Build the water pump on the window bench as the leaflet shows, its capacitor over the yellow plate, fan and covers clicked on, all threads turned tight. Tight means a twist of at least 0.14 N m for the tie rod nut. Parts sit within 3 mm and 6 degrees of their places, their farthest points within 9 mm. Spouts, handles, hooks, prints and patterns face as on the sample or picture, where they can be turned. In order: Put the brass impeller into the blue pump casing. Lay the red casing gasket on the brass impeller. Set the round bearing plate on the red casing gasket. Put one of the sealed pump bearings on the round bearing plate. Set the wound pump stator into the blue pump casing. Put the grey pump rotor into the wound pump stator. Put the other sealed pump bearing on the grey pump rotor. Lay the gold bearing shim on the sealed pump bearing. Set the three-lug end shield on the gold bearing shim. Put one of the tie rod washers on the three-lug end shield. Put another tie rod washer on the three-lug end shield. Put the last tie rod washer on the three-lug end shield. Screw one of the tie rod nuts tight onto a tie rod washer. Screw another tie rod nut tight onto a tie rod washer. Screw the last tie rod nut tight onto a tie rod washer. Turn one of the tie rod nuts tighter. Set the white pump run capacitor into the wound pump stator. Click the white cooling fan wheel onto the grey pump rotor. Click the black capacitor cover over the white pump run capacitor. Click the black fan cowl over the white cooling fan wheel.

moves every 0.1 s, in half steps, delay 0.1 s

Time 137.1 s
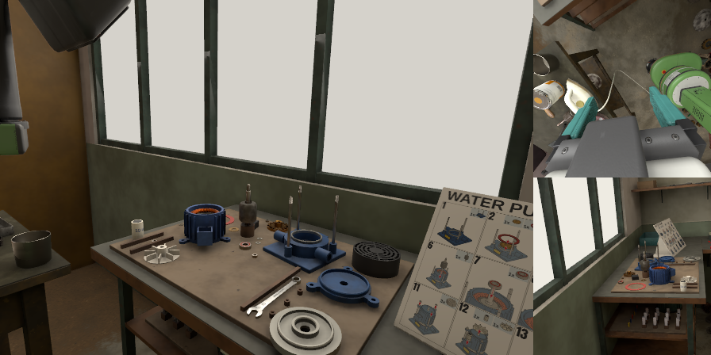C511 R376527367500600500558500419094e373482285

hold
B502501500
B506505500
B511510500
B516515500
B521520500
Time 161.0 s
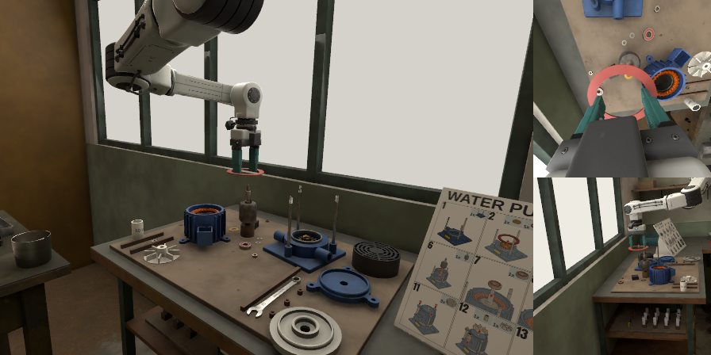C511 R489541481500600500440500420066e418472440

R585480430e537506530
R586486427e545508534
R587492426e552510537
R587500426e560516538
R586508427
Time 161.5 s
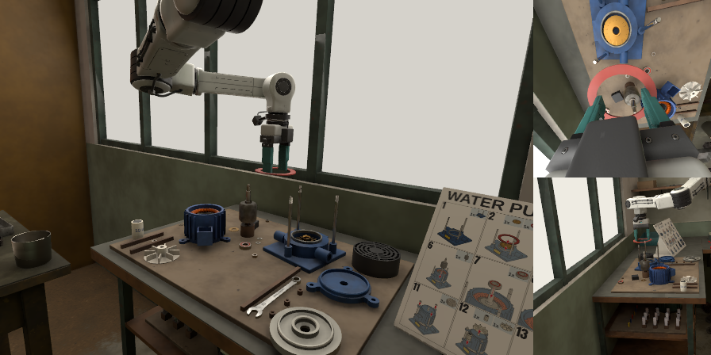C511 R513538461500600500440500420066e431475449

R584516429
R577526436
R565538447
R538554467
R515570487
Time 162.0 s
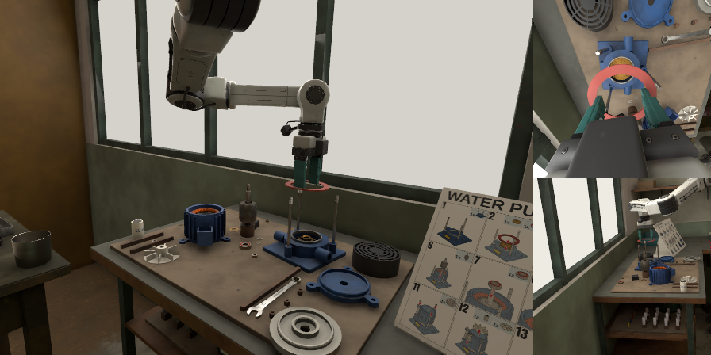C511 R531547446500600500440500420066e449484455

R503590498
R500604500e503544480
R498598501
R498582501
R500554500
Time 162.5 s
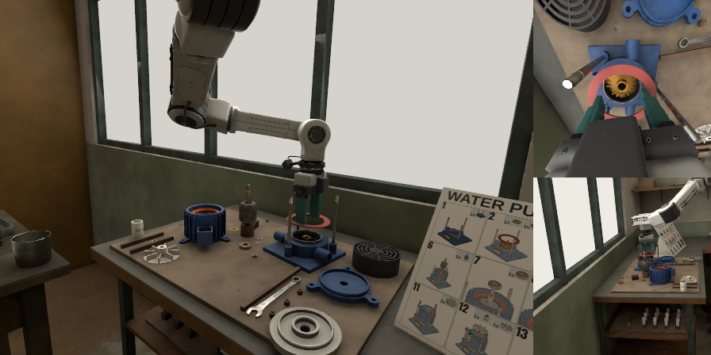C511 R531571446500600500440500420066e450495450

R499528498
hold
R500502500
hold
hold
hold
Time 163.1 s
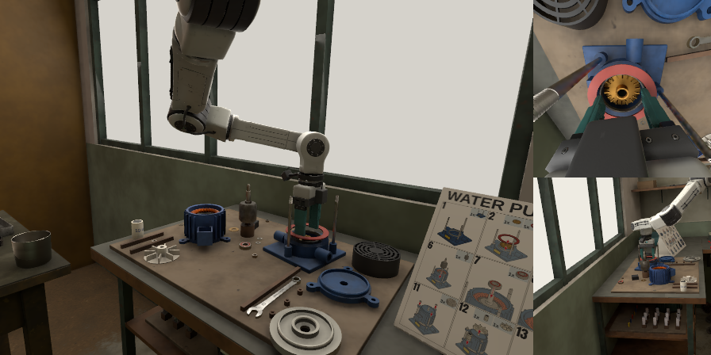C511 R531575446500600500440500420066e451497449

R500508500
R500516500499500498500
R500514500
R500508500
hold
hold
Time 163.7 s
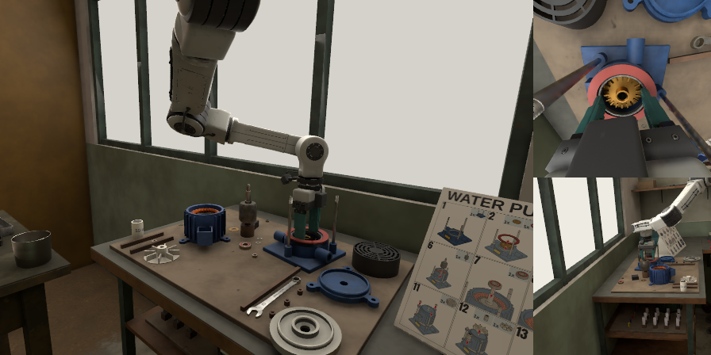C511 R531578446501600499440500420066e450498448

R500502500500500500490
R500502500500500500490
R500502500500500500490
hold
R499500498500500500492
hold
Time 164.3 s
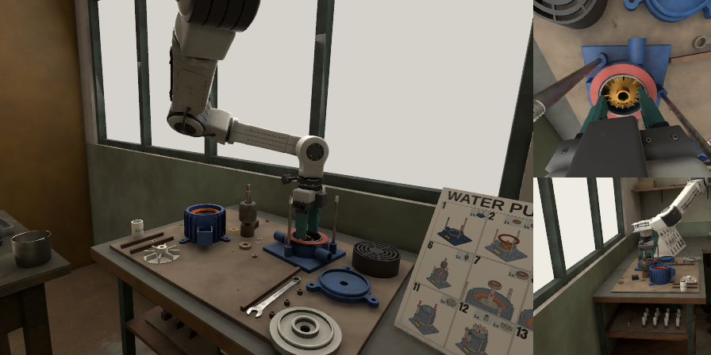C511 R531578446501600500440500420056e450498448

hold
hold
R500500500
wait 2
R500480500500500500504
R500458500
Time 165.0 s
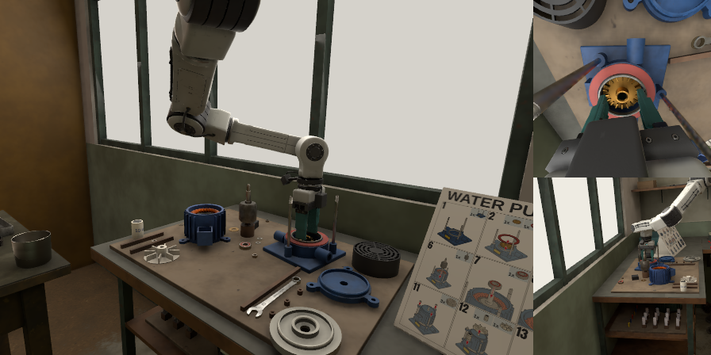C511 R531578446501600499440500420052e450498448

R500430500
R500412497
R499412488
R497426472
R492448442
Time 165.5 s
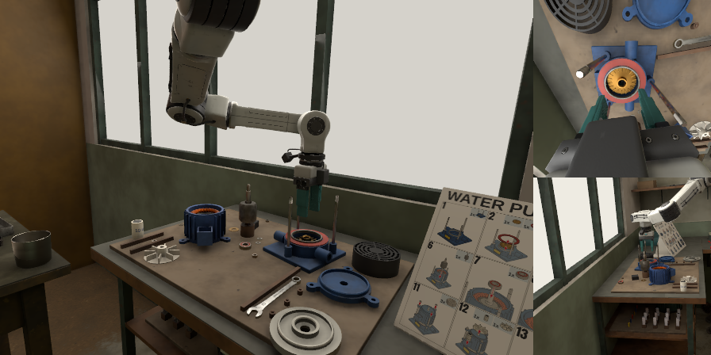C511 R531558444501600500440500420056e448489452

R489470414
R487488398
R486500396
R488508395
R488514395
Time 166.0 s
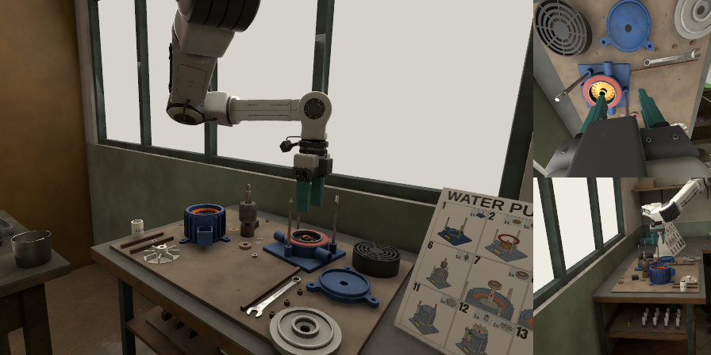C511 R528553420501600500440500420056e451495450

R486520396
R487524398
R488528399
R487532401
R487536401e560546481
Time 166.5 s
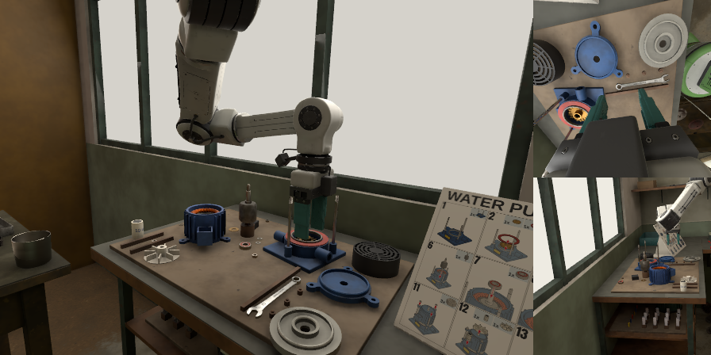C511 R524559393501600500440500420056e461509444

R487540405e570538484
R488548409
R489554417
R492556434
R494552455
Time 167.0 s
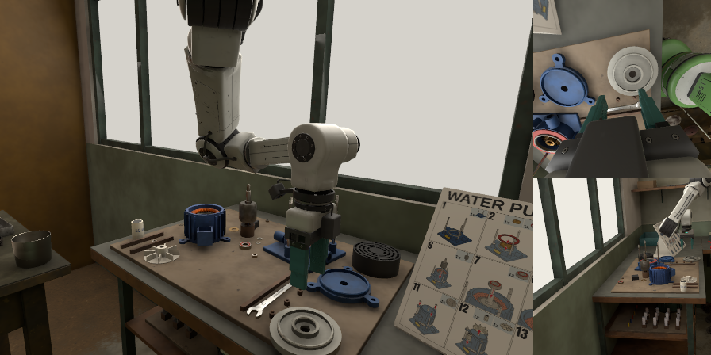C511 R521572369501600500440500420056e474520436

R498538477
R500520493
R500508500
R498502501501500502500
hold
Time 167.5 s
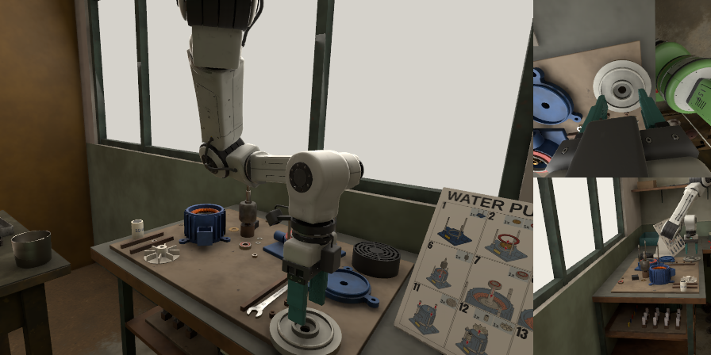C511 R520579364500600500440500420056e475522434

hold
hold
R500514500
R498530501
R498534501
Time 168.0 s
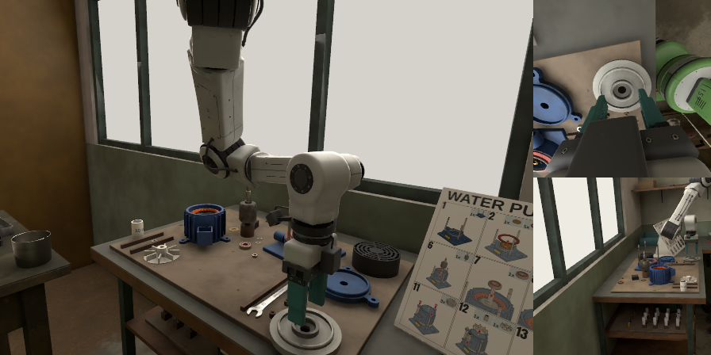C511 R520582364500600500440500420056e475522434

R498530501
R500520500
R500510500
hold
hold
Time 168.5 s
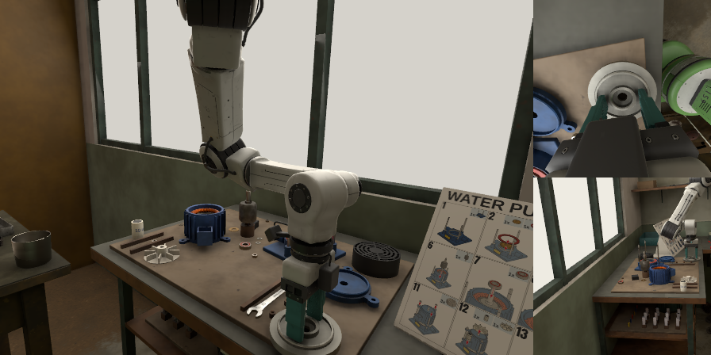C511 R520587365500600500440500420056e475522434

hold
R500500500500500500460
R500500500500500500460
R500500500500500500460
hold
R500500500500500500460
R500500500500500500490
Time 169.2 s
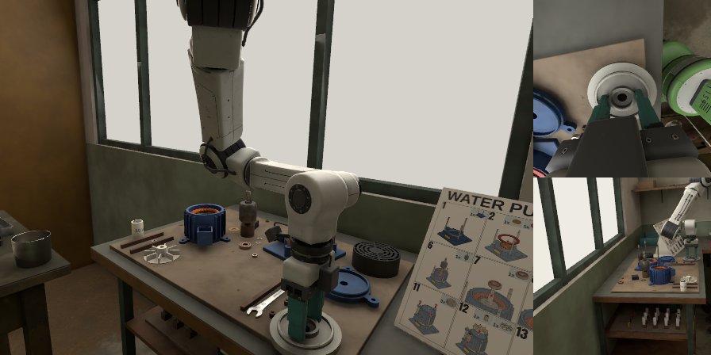C511 R520587364500600500440500420046e475522434

R500490503500500500490e493498500
R500472507500500500490e492494506
R502448523e489482518
R507426547e485468533
R509416563e479456543
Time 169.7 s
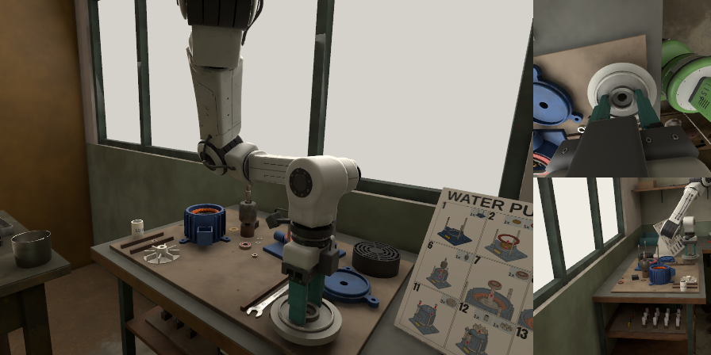C511 R521577370500600500440500420046e472518438

R509418573e476450545
R510422577e473446545
R511424579e471442541
R512426581e468440538
R511430583
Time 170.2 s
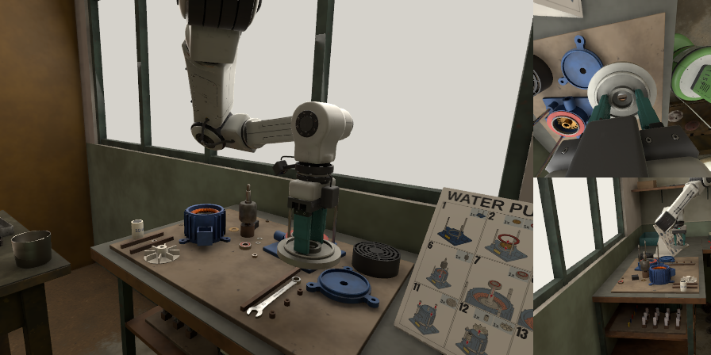C511 R524556391500600500440500420046e465503449

R512434588
R512436591
R513440592
R513446595
R512454598
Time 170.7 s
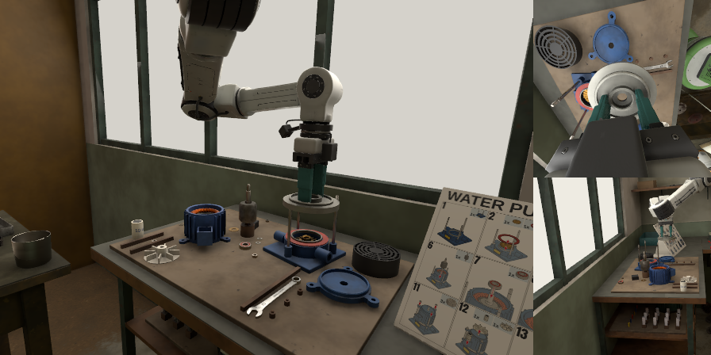C511 R527540415500600500440500420046e455486456

R513464602
R514484604
R514512601
R511546583
R508580558
